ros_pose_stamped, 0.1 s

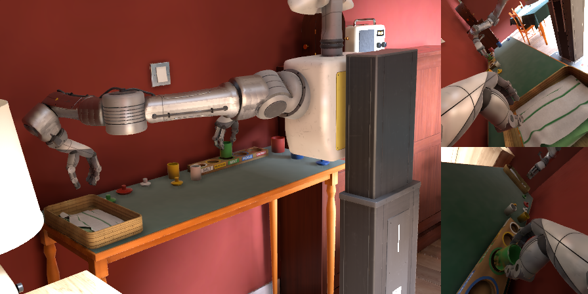R 677 -131 84, 17 0 -98, -1 100 0, 43, tips 14 20 134, 26 78 135, 7 80 135, -12 47 60. L 538 571 126, 0 0 -100, 0 100 0, 31, tips 15 -27 134, 25 -75 135, 6 -75 135, -11 -76 132. Base. Camera -878 1259 596, 73 -64 -24, -67 -74 -4
right_pose: {position: {x: 0.6771, y: -0.1306, z: 0.0843}, orientation: {x: -0.003, y: 0.996, z: -0.001, w: 0.087}}
right_gripper: {position: 0.0426}
right_thumb: {thumb_x: 0.0136, thumb_y: 0.0201, thumb_z: 0.1340}
right_index: {index_x: 0.0258, index_y: 0.0782, index_z: 0.1354}
right_middle: {middle_x: 0.0072, middle_y: 0.0796, middle_z: 0.1354}
right_ring: {ring_x: -0.0115, ring_y: 0.0470, ring_z: 0.0602}
left_pose: {position: {x: 0.5380, y: 0.5706, z: 0.1265}, orientation: {x: 0.001, y: 1.000, z: 0.000, w: 0.002}}
left_gripper: {position: 0.0315}
left_thumb: {thumb_x: 0.0147, thumb_y: -0.0270, thumb_z: 0.1340}
left_index: {index_x: 0.0250, index_y: -0.0746, index_z: 0.1350}
left_middle: {middle_x: 0.0064, middle_y: -0.0747, middle_z: 0.1352}
left_ring: {ring_x: -0.0113, ring_y: -0.0756, ring_z: 0.1316}
base: {forward: 0.0000, left: 0.0000, turn_left: 0.000}

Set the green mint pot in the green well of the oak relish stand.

right_pose: {position: {x: 0.6769, y: -0.1304, z: 0.0785}, orientation: {x: -0.003, y: 0.996, z: -0.001, w: 0.087}}
right_gripper: {position: 0.0279}
right_thumb: {thumb_x: 0.0146, thumb_y: 0.0381, thumb_z: 0.1300}
right_index: {index_x: 0.0246, index_y: 0.0690, index_z: 0.1336}
right_middle: {middle_x: 0.0068, middle_y: 0.0702, middle_z: 0.1323}
right_ring: {ring_x: -0.0115, ring_y: 0.0463, ring_z: 0.0605}
left_pose: {position: {x: 0.5380, y: 0.5707, z: 0.1265}, orientation: {x: 0.001, y: 1.000, z: 0.000, w: 0.002}}
left_gripper: {position: 0.0316}
left_thumb: {thumb_x: 0.0144, thumb_y: -0.0269, thumb_z: 0.1340}
left_index: {index_x: 0.0250, index_y: -0.0741, index_z: 0.1349}
left_middle: {middle_x: 0.0063, middle_y: -0.0742, middle_z: 0.1351}
left_ring: {ring_x: -0.0113, ring_y: -0.0750, ring_z: 0.1315}
base: {forward: 0.0000, left: -0.0001, turn_left: 0.000}
